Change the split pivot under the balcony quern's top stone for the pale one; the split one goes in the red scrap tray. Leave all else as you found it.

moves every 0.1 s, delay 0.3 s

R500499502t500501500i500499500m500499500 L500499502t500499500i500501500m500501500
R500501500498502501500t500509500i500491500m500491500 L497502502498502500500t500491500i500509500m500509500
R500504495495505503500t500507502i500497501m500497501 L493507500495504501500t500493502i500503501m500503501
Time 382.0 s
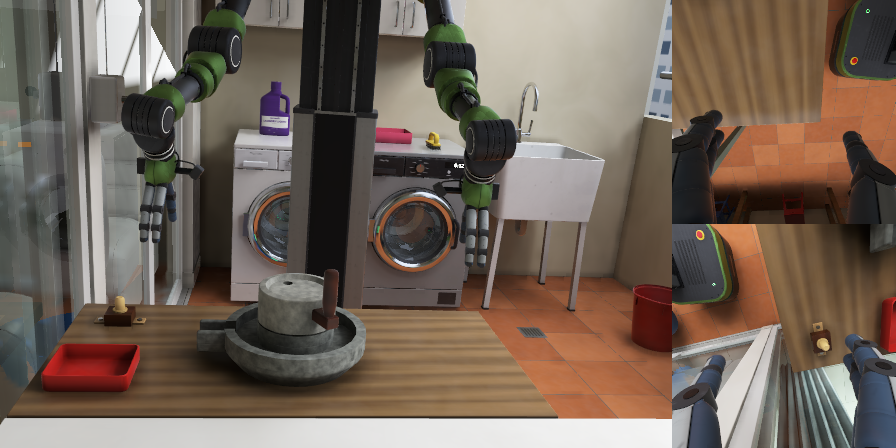C516 R418595557500600500497500400126t500425646i512574647m488574647e432509620 L572595552500600500503500600126t500575645i512426647m488426647e562509616

R500509489491509506500t500513504i500490503m500490503 L486515499491509502500t500487504i500510503m500510503
R500513482487514509500t500503499i500497499m500497499 L479521497486513503500t500497499i500504499m500504499
R500517476483520511500t500500498i500498499m500498499 L471528497482518504500t500500498i500502499m500502499
R501518471479526512500t500497497i500501498m500501498 L464531497478523505500t500502497i500500498m500500498
R502517471478530511500t500500499i500501499m500501499 L459529500475527505500t500500499
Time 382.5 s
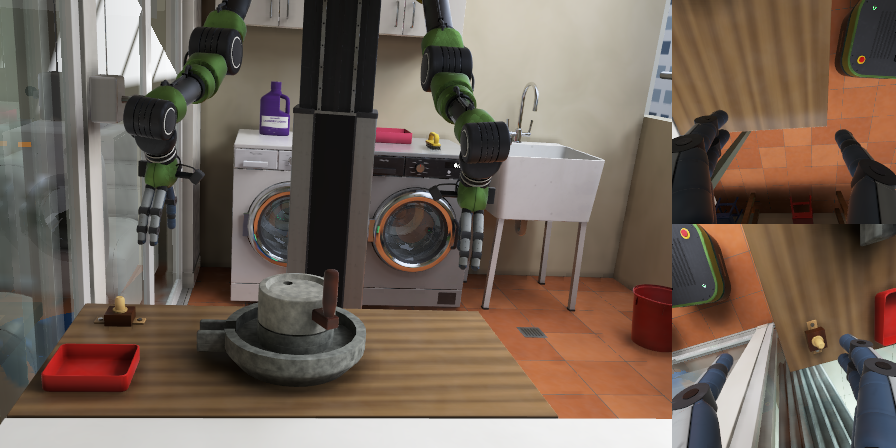C516 R418597554496600494491494401113t500436648i512566649m488566649e432510621 L569598551499600494509506599114t500565648i512433648m488433648e561512618

R503514472478533509500t500512502i500491501m500491501 L456525504474529505500t500487503i500511502m500511502
R503510476479535507500t500502500i500497500m500497500 L455517509475530504500t500498500i500502500m500502500
R505506480481537504500t500509501i500493501m500493501 L454511513476531503500t500490501i500507501m500507501
R506498485485538501500t500496498i500502499m500502499 L453503519478532502500t500504499i500498499m500498499
R507489489490539498500 L451497524480534501500t500504499i500498499m500498499
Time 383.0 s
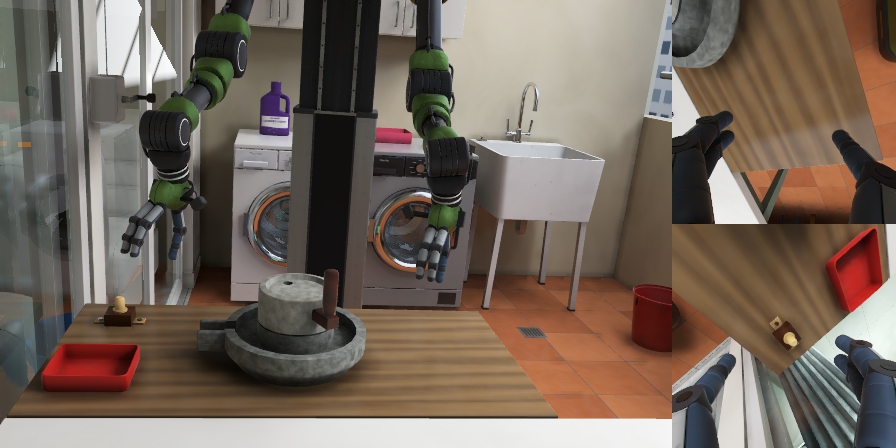C516 R418604542474593473457463417104t500440647i512561647m488561647e435512622 L553610550485593465540538583103t500560647i512440648m488440648e555526635

R506472495499538494500t500495499 L449490531485535499500
R505454502508536490500 L447484537492536496500
R503438506515534486500 L445477542499535492500i500499500m500499500
R501431509518533484500 L444472544506533488500
R501432508517531484500 L446472542507529486500
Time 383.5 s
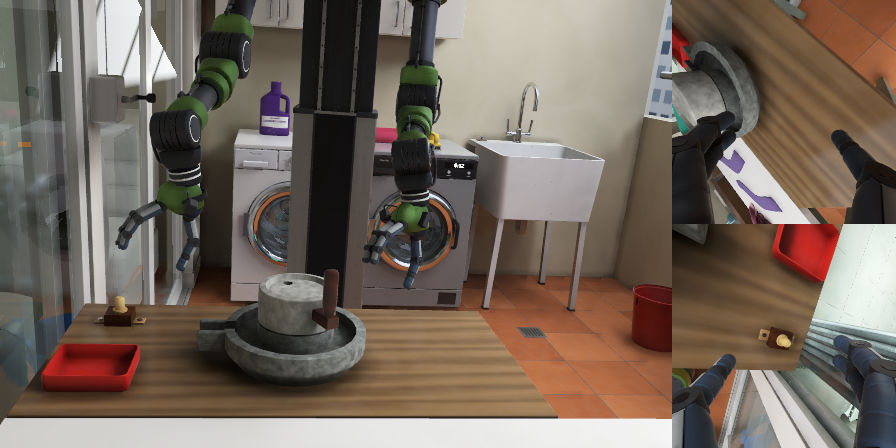C516 R420601536460589478422454458107t500437645i512562647m488562647e438512622 L532610558464581453571556542106t500562646i512439647m488439647e552536658

R501440507514529486500 L452474537504525487500
R502453506511523489500 L463479531500520490500
R502465504508518492500 L474484524498516493500
R502478504505511495500 L484490516497510496500
R502488503
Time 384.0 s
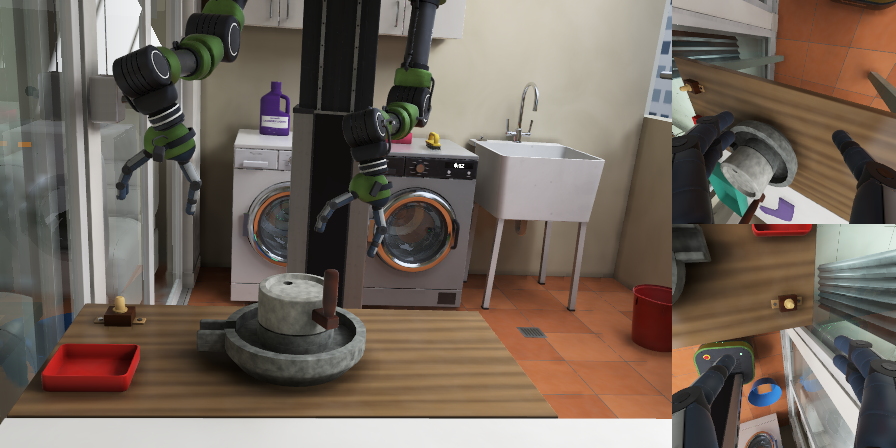C516 R421575539478596514403479491108t500437645i512562647m488562647e432503615 L510600574462589474591541509108t500563646i512438647m488438647e548538667

L498498503499502500500
R501498501
hold
hold
hold
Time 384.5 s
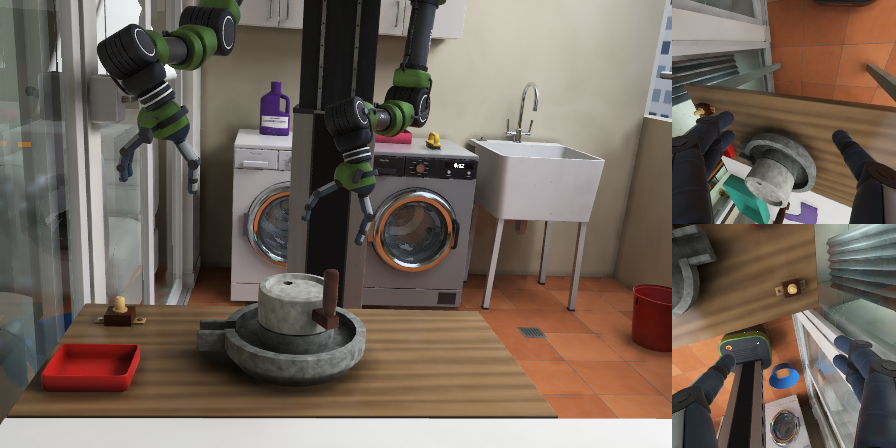C516 R422568540486596522401485503108t500437645i512562647m488562647e429500613 L504596579464590476593536497108t500563646i512438647m488438647e547538670

hold
R502498503 L501499502
R502497504 L501498502
hold
hold
hold
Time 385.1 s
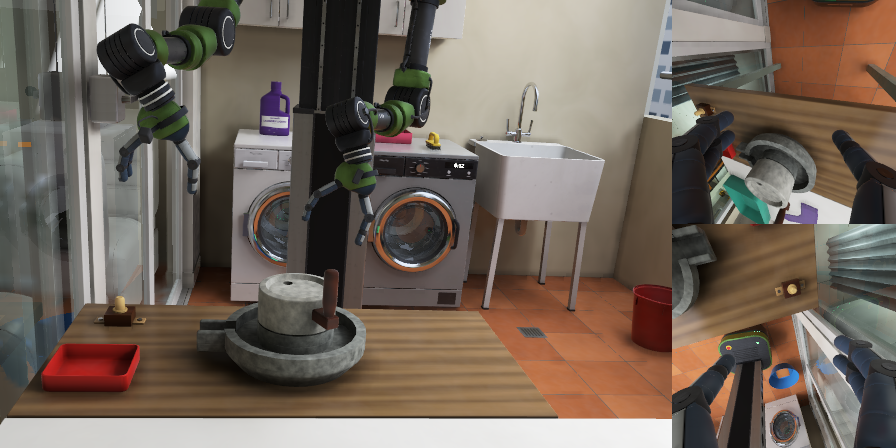C516 R422568540486596522401485503108t500437645i512562647m488562647e429500613 L504596579464590476593536497108t500563646i512438647m488438647e547538670

hold
B501500501
B506500507
B515501515
B524502525
B532503533
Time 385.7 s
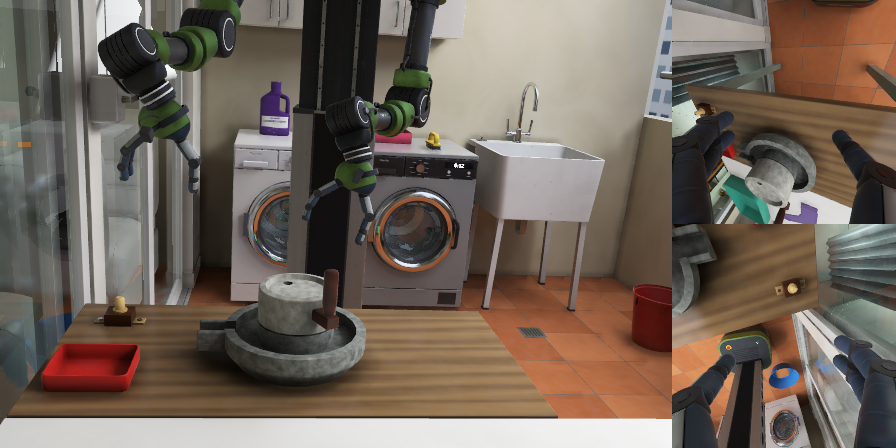C516 R422568540486596522401485502108t500437645i512562647m488562647e430501613 L505596579464590476593536497108t500563646i512438647m488438647e547538670

L502502497 B539504541
B545505547
B549506551
B552506554
B553506555
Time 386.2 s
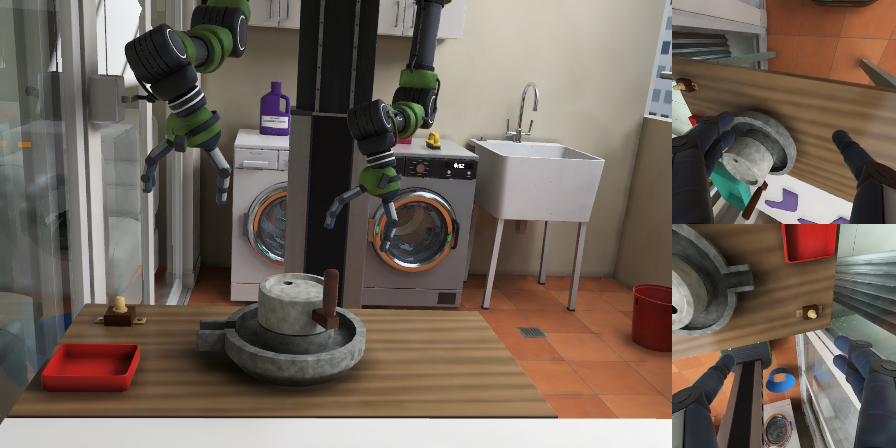C516 R442568518483596520401485492108t500437645i512562647m488562647e440500594 L520596565467590473593536507108t500563646i512438647m488438647e551538662

B552506555
B550506553
B546506549
B541505544
B535504537
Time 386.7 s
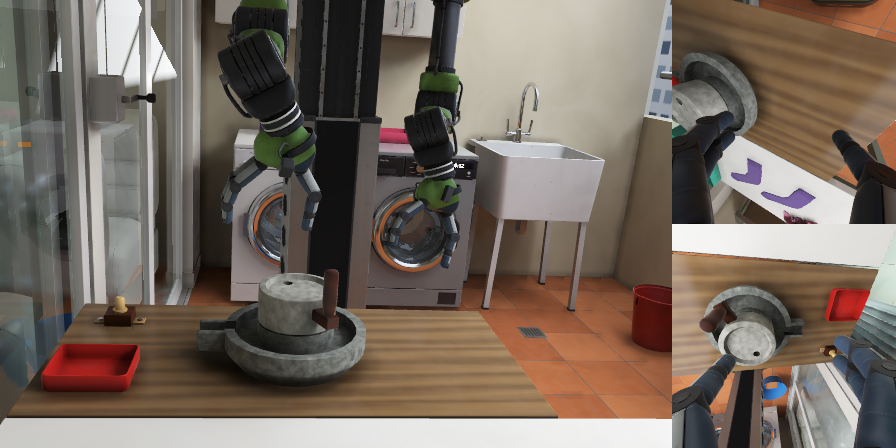C516 R483568483480596517405485473108t500437645i512562647m488562647e465501558 L550596545473590467590536525108t500563646i512438647m488438647e562538647

B528502529
B519501520
B510501511
hold
hold
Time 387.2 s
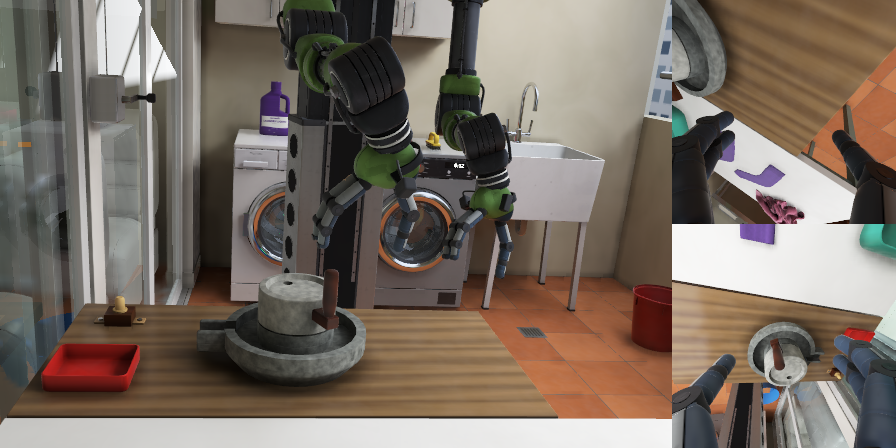C516 R516568464477596514410484460108t500437645i512562647m488562647e490501535 L574596535477590463585537537108t500563646i512438647m488438647e573538637

hold
hold
hold
hold
hold
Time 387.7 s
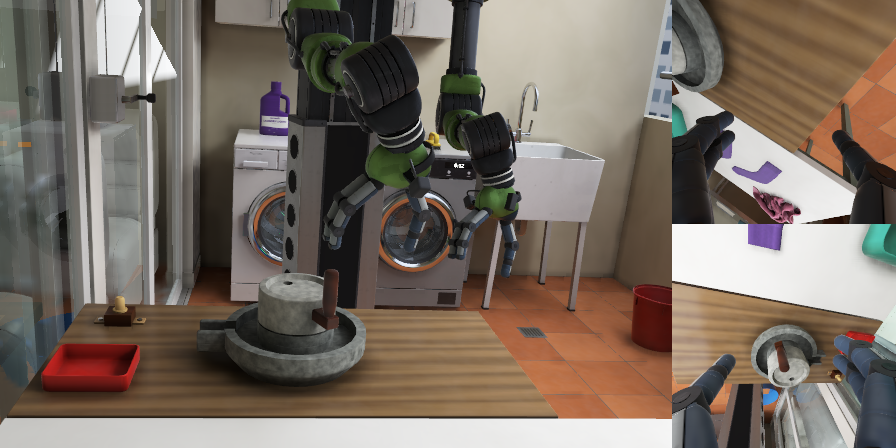C516 R518567464478596514410485459108t500437645i512562647m488562647e493501533 L575596535478590463585536538108t500563646i512438647m488438647e574538636

hold
hold
R494499505501504499500 L493498501499504499500
R488502507502509499500 L486498499498508498500
R480505510503515497500 L475498497497514496500
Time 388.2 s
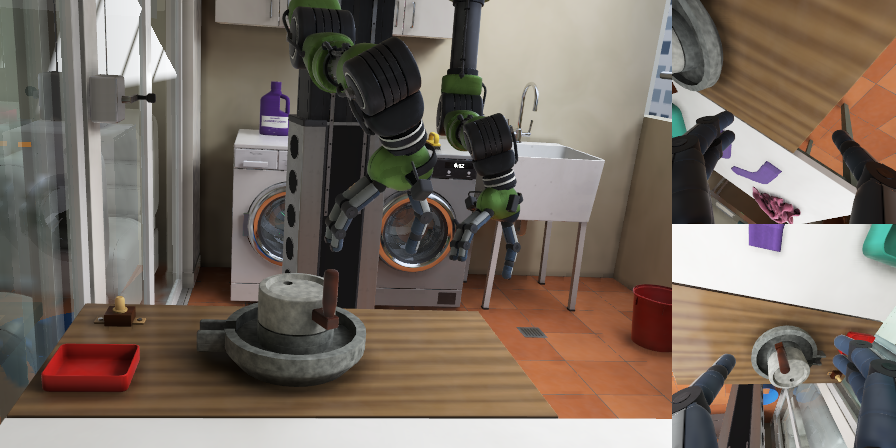C516 R519568463477596514410485459108t500437645i512562647m488562647e493501532 L576596534478590463585536538108t500563646i512438647m488438647e574538635

R474507513504519496500 L467497496496518495500
R469507515504522496500 L462496496495521495500
R468507516504523496500 L460495496494521495500
R468507516503523495500 L460495496494522495500
R469508517503523495500 L461496496494522495500
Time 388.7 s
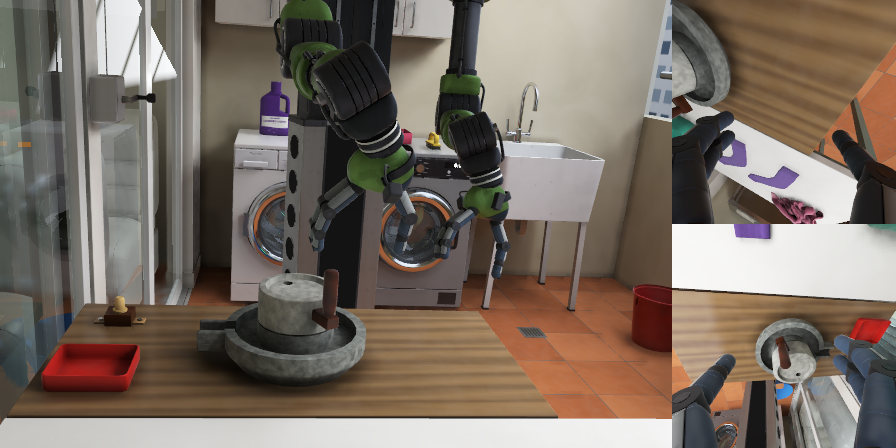C516 R512569466483596521404489474108t500437645i512562647m488562647e489505535 L567596533476590464591533523108t500563646i512438647m488438647e573538636

R469508517503523495500 L461496496494522496500
R470509517503523495500 L461496496494522496500
R470509518503523495500 L461496496493522496500
R470510519503524495500 L461496496493522496500
R471511520504524496500 L461496496493522496500
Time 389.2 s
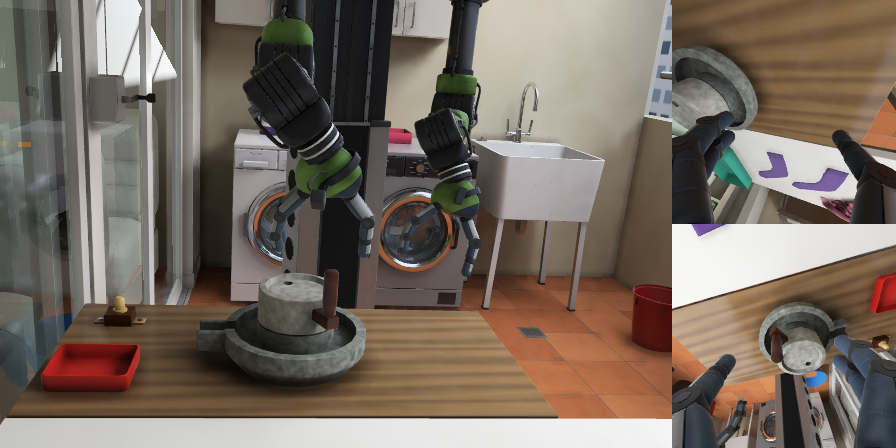C516 R499573473499596529400496507108t500437645i512562647m488562647e478516544 L551594531471589465596527490108t500563646i512438647m488438647e571538636

R472512521504523496500 L461495496493522496500
R473513523504523496500 L461495496492522497500
R474514525504523496500 L461495496492522497500
R476516527505523496500 L461495497492522496500
R477517528506523496500 L461495497492521495500
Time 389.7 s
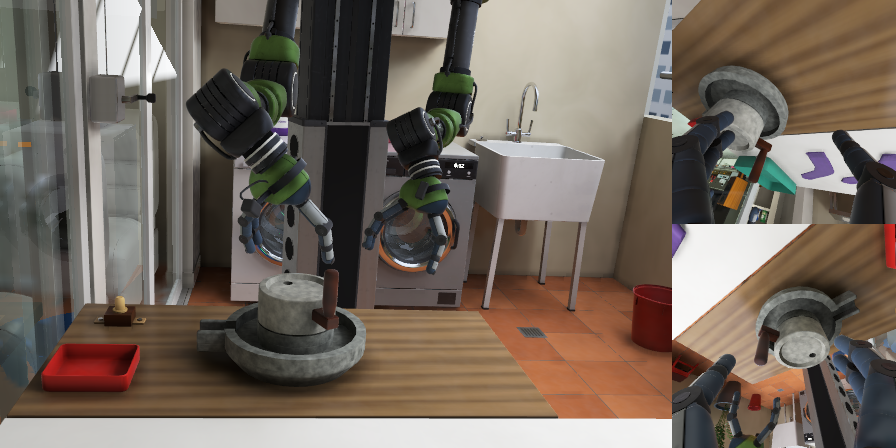C516 R487578480515594531408501540108t500437645i512562647m488562647e470524555 L534593528466588467589518458108t500563646i512438647m488438647e569538635

R479519530507522496500 L461495497492521495500
R480520531508521496500 L463496496492520496500
R484518528507518497500 L468496497494518496500
R489514522506514498500 L475497498495514497500
R494508514504509499500 L486498500497508498500
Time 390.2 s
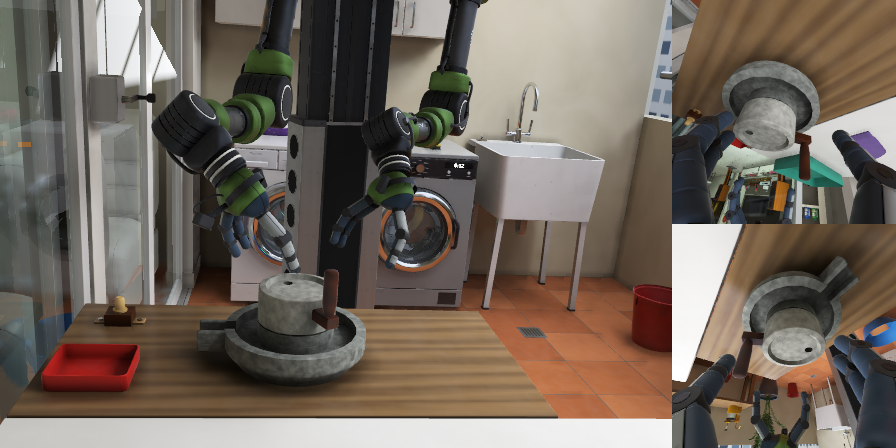C516 R477585491531590531427502568108t500437645i512562647m488562647e466531568 L517591526462587468573507431108t500563646i512438647m488438647e566537633

R498504507502504500500
L499499501
hold
hold
hold
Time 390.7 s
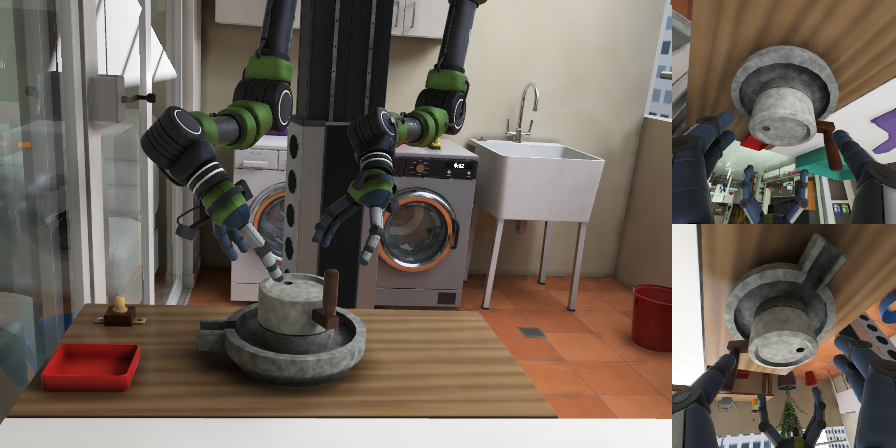C516 R473590497539586532439498579108t500437645i512562647m488562647e465534576 L509590525461587470561500421108t500563646i512438647m488438647e563536631

hold
hold
R501499501
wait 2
R504507503i500499500m500499500 L497507498t500498500i500501500m500501500
R507516504500501501500 L493515494499501500500t500494501i500504501m500504501
R511528507 L488527491t500498500i500502500m500502500
R512536507 L487534489t500502500i500499500m500499500
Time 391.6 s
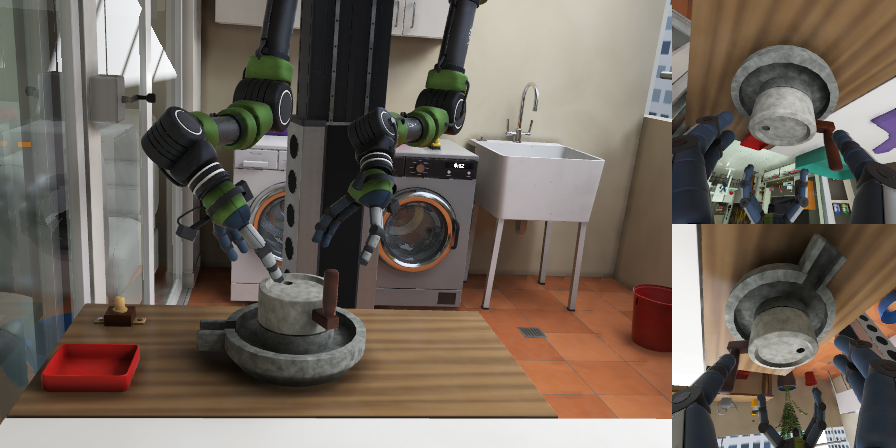C516 R473590497539587532439498579108t500437645i512562647m488562647e465534576 L509590524460587470561500421108t500563646i512438647m488438647e563536631

R512539509 L488538491500501501500t500503499i500498499m500498499
R510537508 L490537493
R508531507 L493532496
R507525506t500504500i500496500m500496500 L494525497t500496500i500504500m500504500
R507516506t500512500i500488500m500488500 L495516498t500488500i500513500m500513500
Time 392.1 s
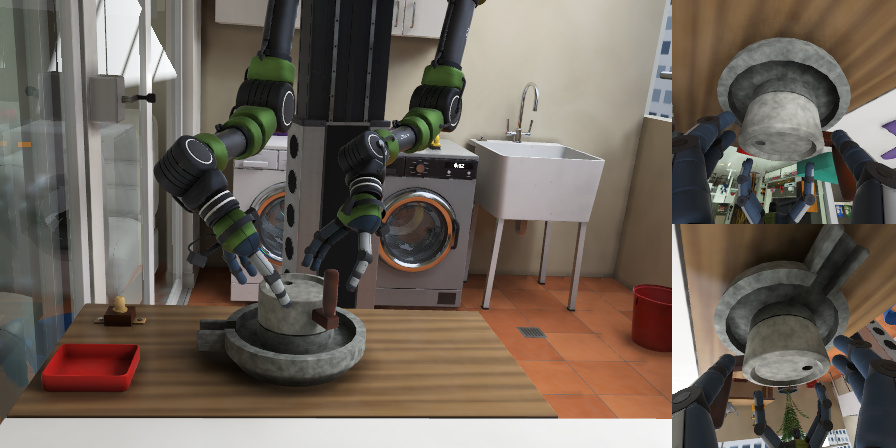C516 R477603500538587532439497579107t500437645i512561647m488561647e466535577 L504603520460586470560500420106t500562646i512439647m488439647e559534625

R507507506t500512500i500488500m500488500 L495507498t500488500
R506502506t500504500i500499500m500499500 L495501497t500496500i500503500m500503500
R507500505500501500500t500504501i500498501m500493502 L495499496t500492501i500505501m500508501
R508500506t500516501i500490501m500483502 L494498495t500480500i500513501m500518502
R508500506t500529499i500479500m500472501 L493498495t500472498i500520500m500526501
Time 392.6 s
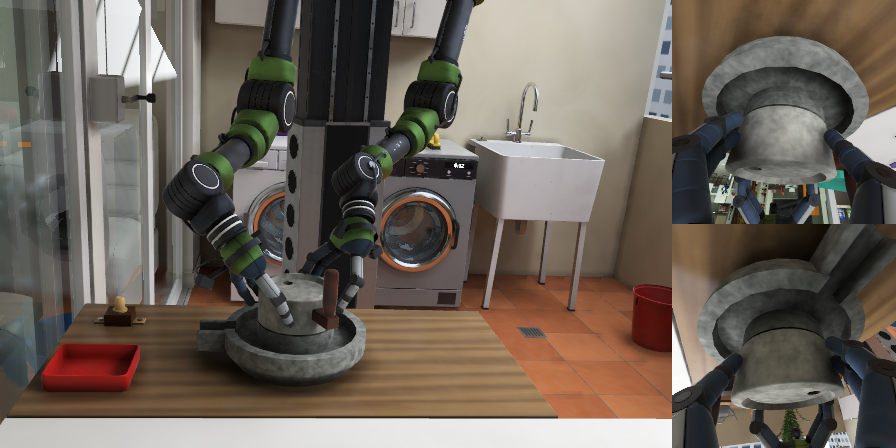C516 R479611501538587532439498579091t500446645i512551647m488558646e467535577 L502611519459586470560500420088t500553645i512449646m488445646e555532619

R508500507m500471501 L491498495t500474498
R509500509t500532496i500483498m500467499 L489498495t500470495i500515497m500532498
R510500510 L488498494t500477498i500509499m500527500
R511499511 L487496494t500484499i500503499m500522500
R511493511 L487489494t500489500i500499500m500518501
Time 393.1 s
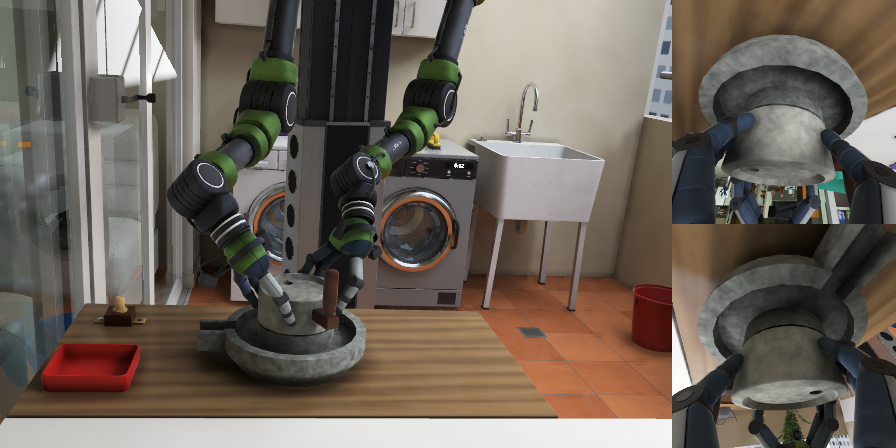C516 R480611502537588531439498580088t500448646i512544647m488561646e468535579 L502612518460587470560500420080t500549645i512461647m488442646e555531618

R511486511 L487481494t500492500i500498500m500516501
R511478511 L488471494t500494501i500496500m500515502
R511473510 L488463494t500495501i500495500m500513502
R510472510 L488459493t500495501i500495500
R510476511 L489462494t500491500i500499500m500515501
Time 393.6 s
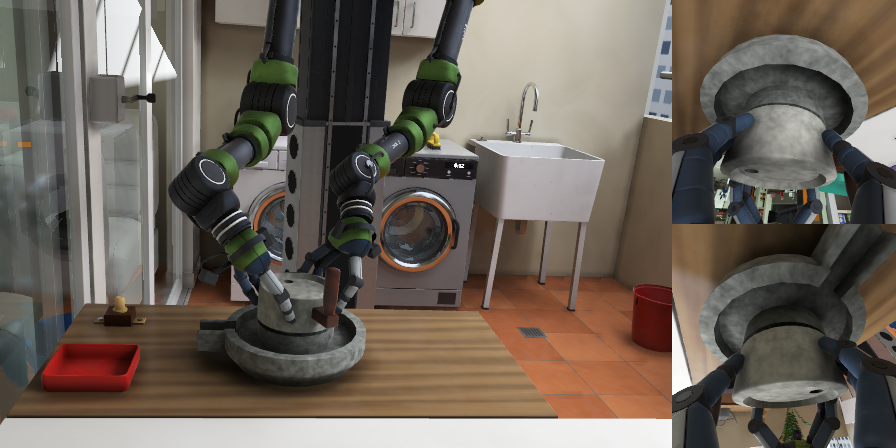C516 R481609502537588530440498580087t500449645i512545647m488561645e468536580 L501611518461588472560501420083t500551645i512459647m488442645e554531618

R509484510 L488471493t500484500i500505500m500519501
R509491510 L488479493t500475498i500512499m500526500
Lt500470497i500516499m500531500
Lt500472498i500513499m500529500
Lt500477499i500509500m500526501
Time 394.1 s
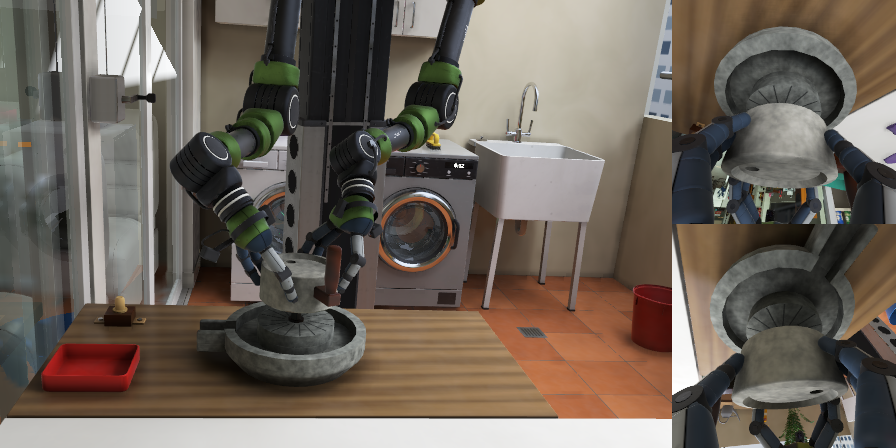C516 R481601502537588529441498581087t500449645i512545647m488561645e469537584 L502601518462588471561501421086t500552645i512457647m488441645e556532620

Lt500481500i500506500m500523501
R514498511 L493487494t500485500i500503500m500520501
R522498511502498498500 L500486496496500502500t500486500i500502500m500519501
R533499513502497498500 L511486498t500486500
R546499515502496498500 L523486500496499503500
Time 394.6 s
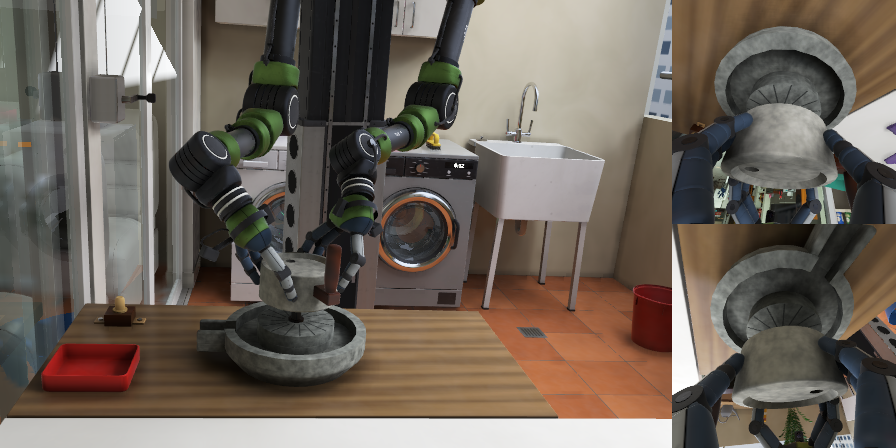C516 R481600502537588530441498580087t500449645i512545647m488561645e469537584 L502601518462588472561501421085t500552645i512458647m488441645e556532621

R556499517502496498500 L533486502497498503500
R563499519502495498500 L540487504497497503500
R566500519502495498500t500529497i500483498m500466500 L543488504496497502500
R566502519502495498500 L544490504496497502500
R566504519502496498500 L544493503496498503500
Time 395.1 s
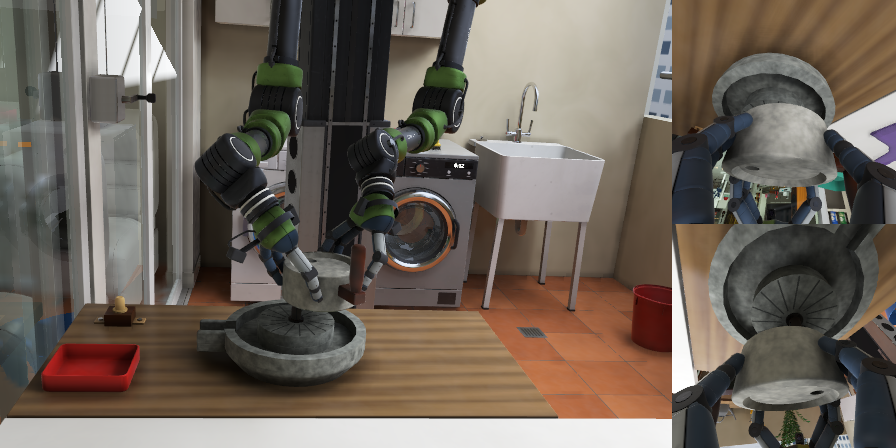C516 R493601504536588531438498578087t500449645i512545647m488562645e471537586 L513601521463588471564501423085t500552645i512458647m488441645e561535626

R565507520502496498500t500527498i500484499m500467501 L544496503496498503500
R565508520502496498500 L544498503496498503500
R565508520502496498500i500485499m500468501 L544499503496498502500
R565510519502496498500t500526498i500486499 L544501503496498502500
R564512519502496498500 L543504502495497502500
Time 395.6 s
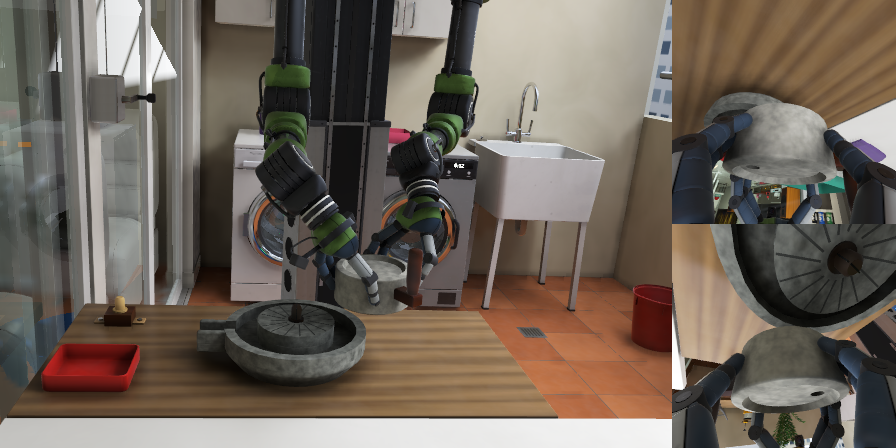C516 R516603508534588533434497575087t500449645i512544647m488562645e476538588 L536602526464588469568501426085t500552645i512458646m488441645e570538637

R559520518501496498500 L539512501
R552529517 L531522499495498502500
R541538516502498499500 L522530497496499502500
R532542514502498499500 L513534495
R523539512 L505531493496500502500
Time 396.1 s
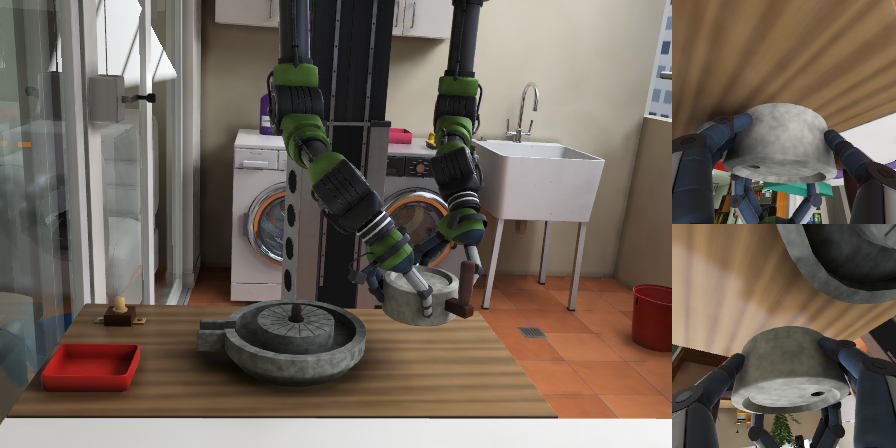C516 R539610512532588535430497571087t500449645i512544647m488562645e481537585 L557609531466588467571501430085t500552645i512458646m488442645e574539646

R516533511 L498525491
R511525510 L494518490
R509519510 L492513489
R507512508t500513500i500493500m500484502 L492508490t500493501i500501500m500509501
R505503507t500499500i500499500m500500501 L494504491t500499500i500500501m500500501
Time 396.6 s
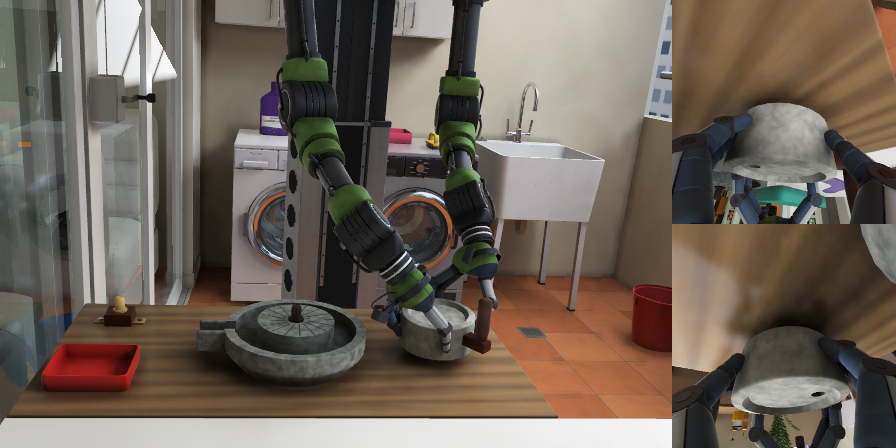C516 R547627514531588536428497569087t500449645i512544647m488562645e487534576 L564626534466588467573502432085t500553645i512458646m488442645e574539644

R501500505t500498500i500501500m500501500 L495500493t500501500i500498500m500498500
R499500502t500497500i500502500m500502500 L498500495t500501500i500496500m500497500
R496500498t500498500i500503500m500503500 L501499499t500502501i500496500m500497500
R494500495501500499500t500493500i500512500m500506500 L503498502t500506500i500487500m500494500
R494499495t500492501i500516500m500504501 L504498504t500508501i500481500m500493501
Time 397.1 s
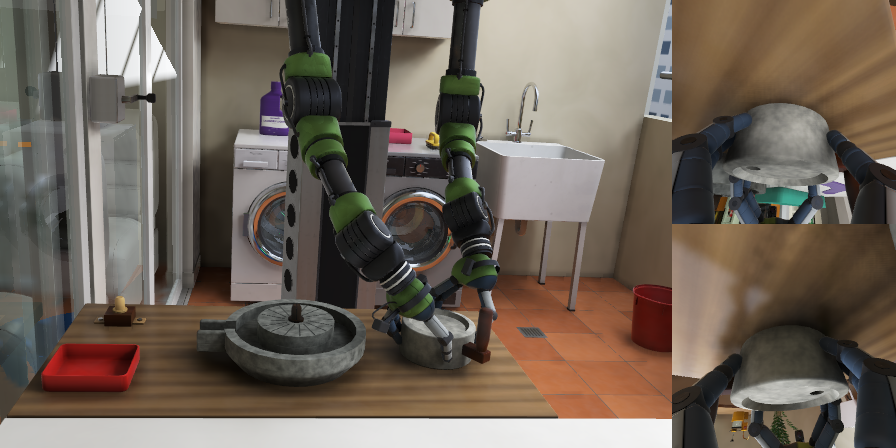C516 R548630515532588536428497569093t500445645i512546647m488565645e489531571 L565630533466587464573501432090t500556644i512457646m488440645e574539640

Rt500494501i500511500m500499502 Lt500505501m500496501
Rt500499500m500494501 Lt500501501i500493500m500502501
Rt500501500m500492501 Li500500499m500507501
Ri500499500m500493500 Li500502500m500507500
Lt500499500
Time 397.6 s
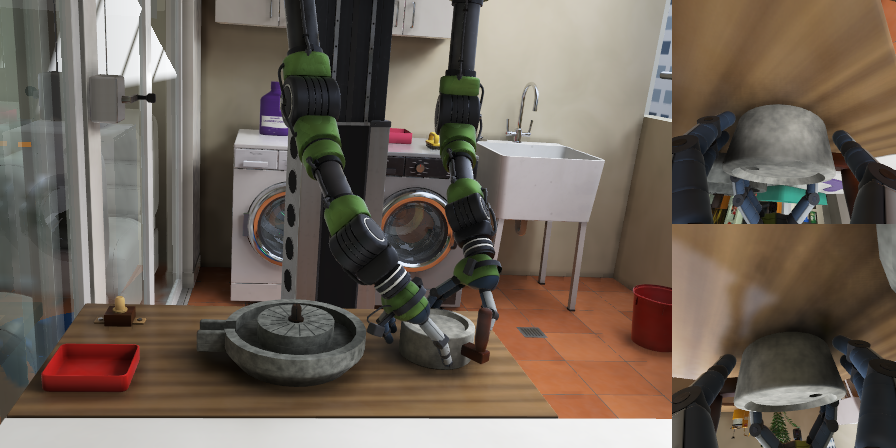C516 R546630513533587538428497569110t500437646i512561647m488569646e489531569 L565630534465586464572500431111t500563645i512438647m488432646e574539641

R499497500 L500498501m500502500
R498487499m500499500 L502488503
R496474498t500504500i500497500m500495500 L503476505t500501500i500499500m500499500
R493459497499500501500t500512500i500489500m500487500 L505461506
R487451497498501502500t500512500i500489500m500499500 L505452507
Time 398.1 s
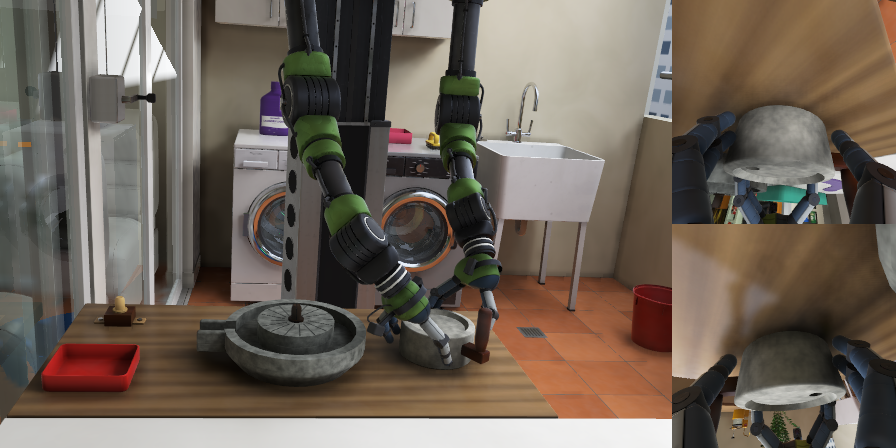C516 R546630513532587538428497569105t500438645i512560647m488561646e489531569 L566630534465586464572500431105t500562646i512440646m488440646e574539641

R472451497496504506500t500512500i500489500 L507453509
R456459498494508511500t500512500i500489500 L508462510
R442468500492510515500t500512500i500489500m500503500 L506476508
R435476501490512517500t500512500i500489500
R432480502490511519500t500511500i500488500 L501496502
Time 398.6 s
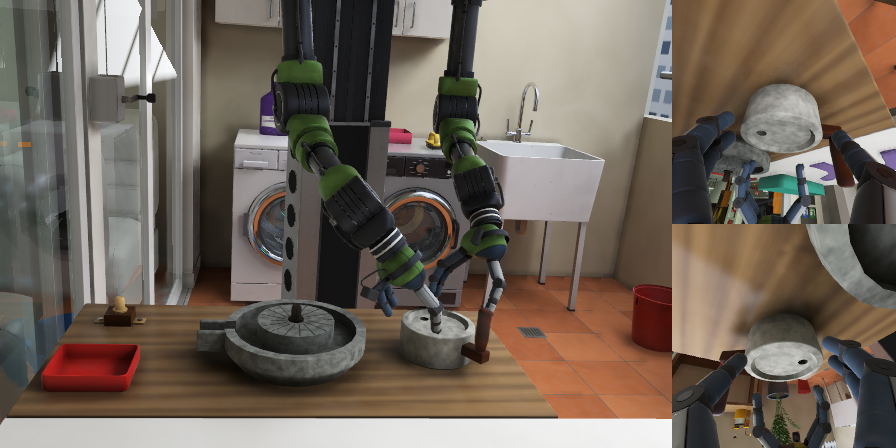C516 R540613511530589534430497571083t500452645i512548647m488558646e484535580 L568614536465586464572500431106t500563646i512439647m488439646e575539650

R431483502491511519500t500505500i500495500
R431487502491511519500t500504500i500495500
R432491502491510517500t500504499i500497499m500496500
R441495502491509514500t500512497i500491498m500488501
R453497502492507511500t500501500i500498500m500493500
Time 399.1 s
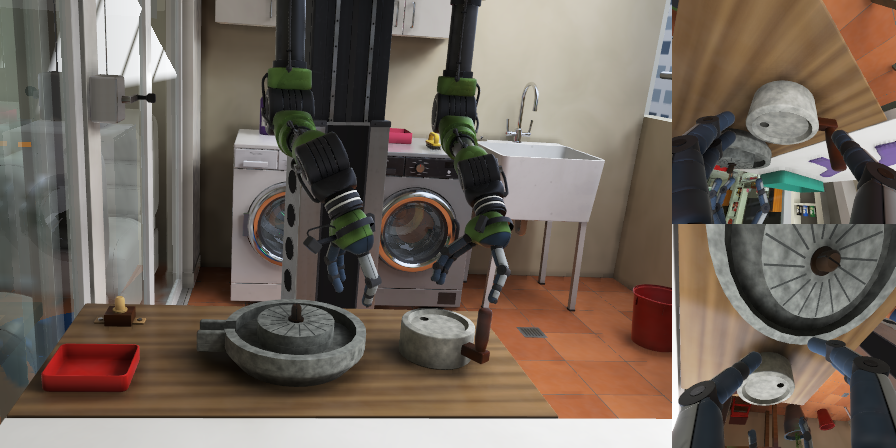C516 R513604510511598518443492582063t500467646i512534647m488559646e476539597 L569610538465586464572500431106t500563646i512439647m488439646e575539654

R472499502t500497501m500488500
Rm500489500
R496499501m500488500
Rt500499500m500488500
R500499501m500488500
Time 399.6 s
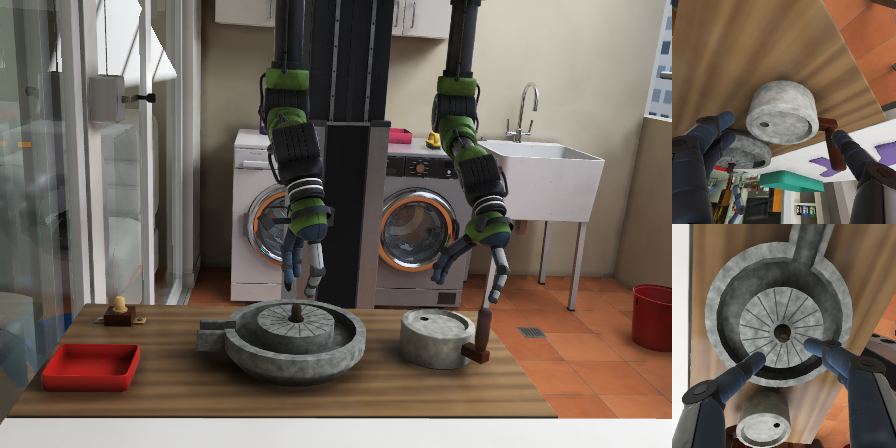C516 R492602510497600506454493589052t500470645i512530647m488548647e474539607 L569610538465586464572500431106t500563646i512439647m488439646e575539654

Rt500509498i500493499m500495500
R500503501t500505500i500495500m500495500
R499509500t500504500i500495500m500495500
R498518499500501500500t500501501
R498526499m500494500
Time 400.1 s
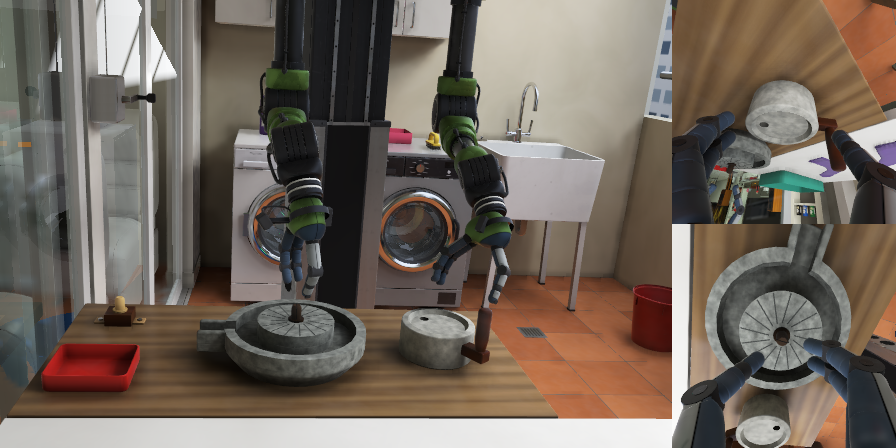C516 R491602510496600506454493589041t500472645i512528646m488533647e474539607 L569610538465586464572500431106t500563646i512439647m488439646e575539654

R498528499t500504500i500495500m500494500
R499525500t500505500m500494500
R499518501499500500500t500505500i500495500m500494500
Rt500505500i500495500m500494500
Rt500505500i500495500m500494500
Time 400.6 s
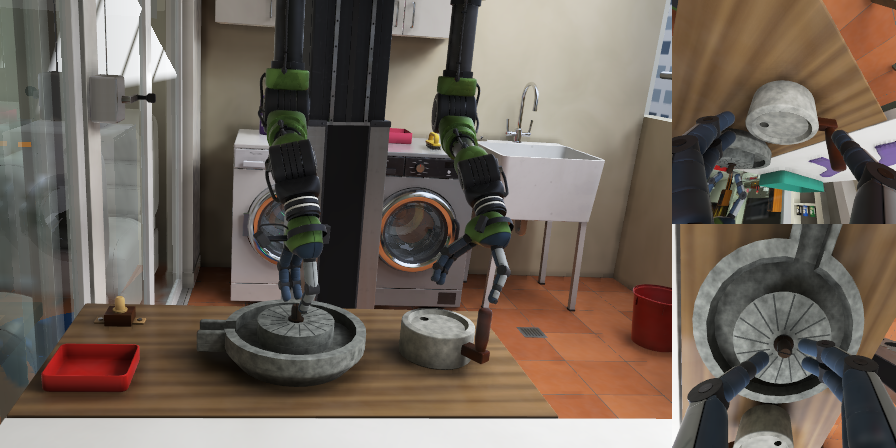C516 R491611509496600506455493589031t500476645i512523647m488526647e474539606 L569610538465586464572500431106t500563646i512439647m488439646e575539654

Rt500505500i500495500m500494500
Rt500505500i500495500m500494500
Rt500505500i500495500m500494500
Rt500505500i500495500m500494500
Rt500501500i500495500m500494500
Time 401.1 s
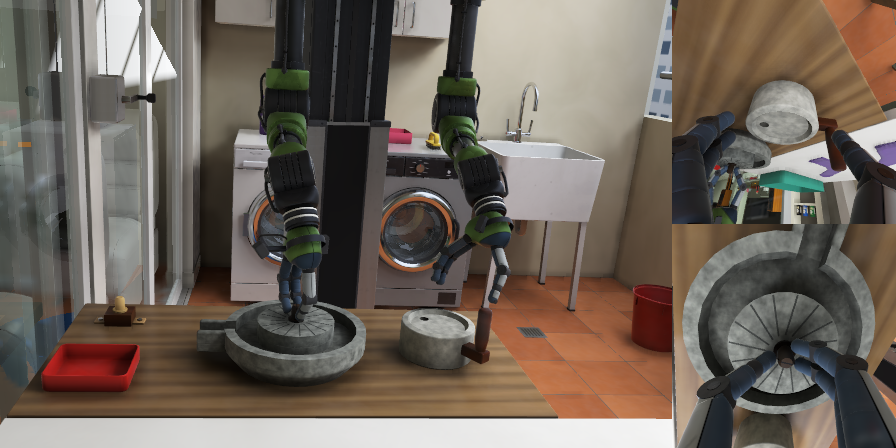C516 R491615509496600506455493589016t500483645i512516647m488517647e474539605 L569610538465586464572500431106t500563646i512439647m488439646e575539654

R500497501t500502499i500498499m500497499
R500492501t500506497i500496498m500496497
R500487501t500510496i500495497m500494497
R500482501m500494497
R500479501i500495498m500493498
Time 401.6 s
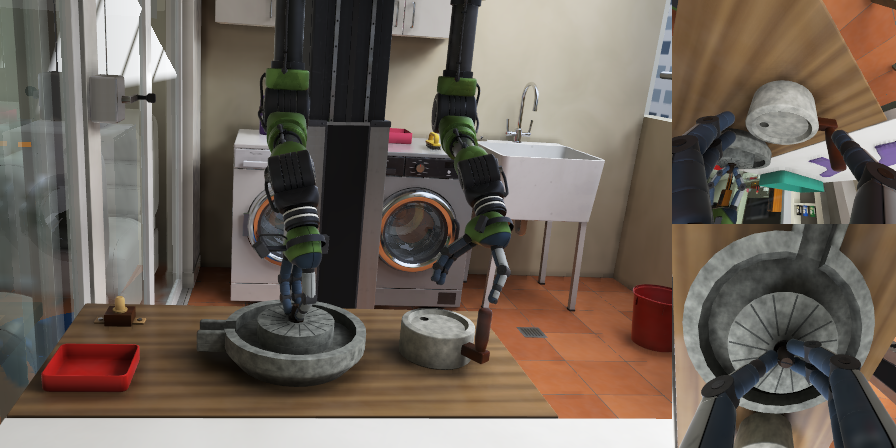C516 R491614509496600506455493589009t500486646i512512647m488513647e474539605 L569610538465586464572500431106t500563646i512439647m488439646e575539654

R500477501i500494498
R500480501
hold
hold
hold
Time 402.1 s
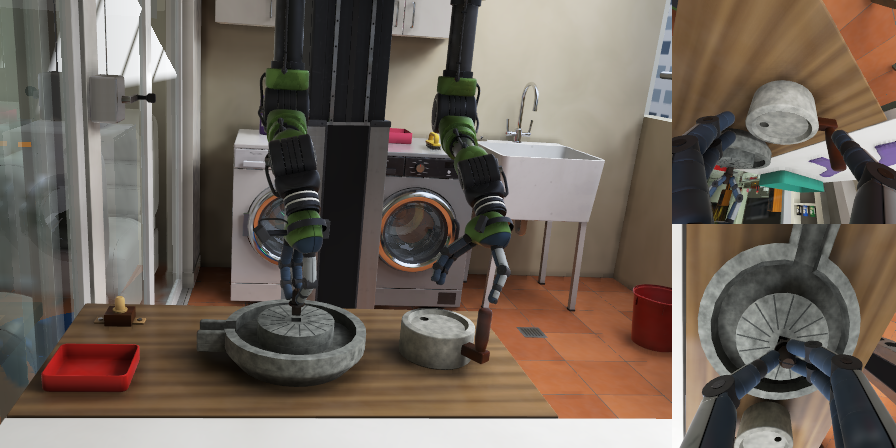C516 R491607509496600506455493589007t500488645i512512646m488513647e474539607 L569610538465586464572500431106t500563646i512439647m488439646e575539654

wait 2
R490499495499503501500
R478499489498507502500
R462500480497513503500
R450501475496516503500
R442501474496518504500
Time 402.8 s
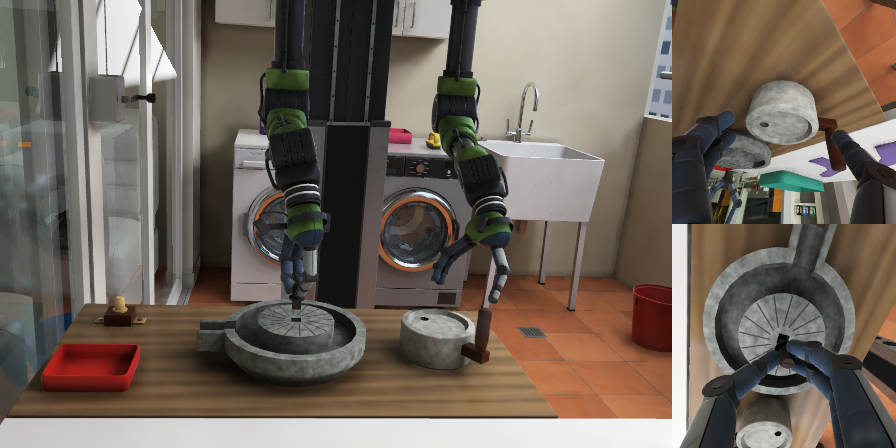C516 R490605509496600506455493589007t500488645i512512646m488513647e474539607 L569610538465586464572500431106t500563646i512439647m488439646e575539654

R438500475496519504500
R436499478497519504500
R435499480497518504500
R434499484498518504500
R434500486500517503500
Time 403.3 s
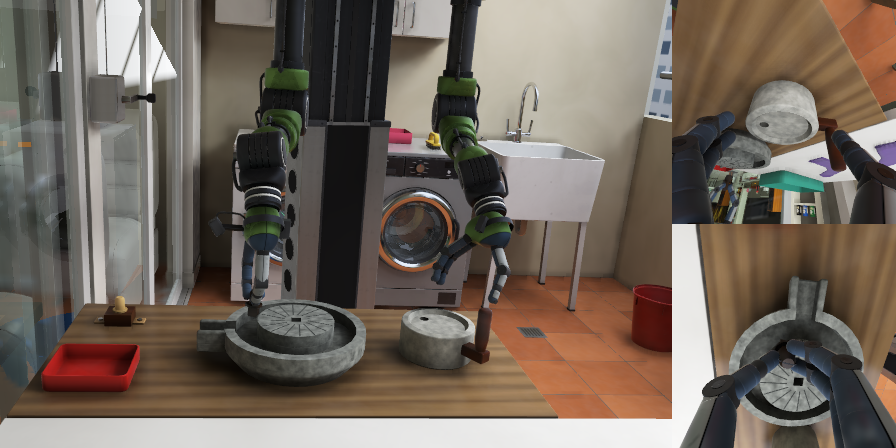C516 R471605499493600502476496597007t500488645i512512646m488513647e474539600 L569610538465586464572500431106t500563646i512439647m488439646e575539654

R433500488501517501500
R432502490503516499500
R432507491505516496500
R434512491507515493500
R438521490504514492500
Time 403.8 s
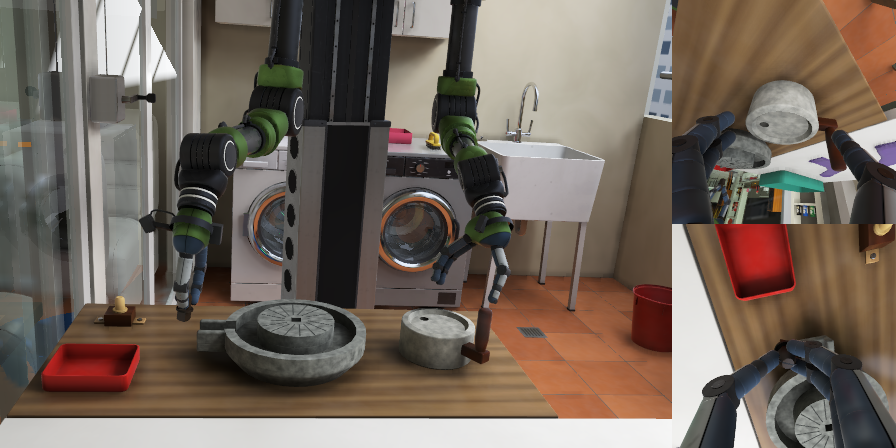C516 R443605491490599503502497600007t500488645i512511646m488513647e470538590 L569610538465586464572500431106t500563646i512439647m488439646e575539654

R443527491500513493500
R453528495497511497500
R464522499496509500500
R479513502
hold
